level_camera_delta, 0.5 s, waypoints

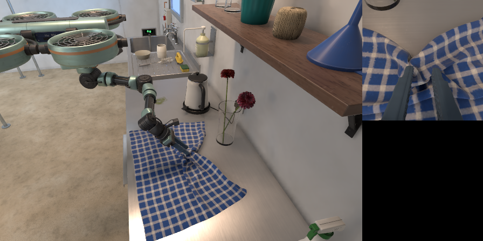R 20 717 705, 67 74 6, 8 1 -100, 27. Camera 784, 0 61 79, 100 1 0

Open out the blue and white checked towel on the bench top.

R550477541503543541497
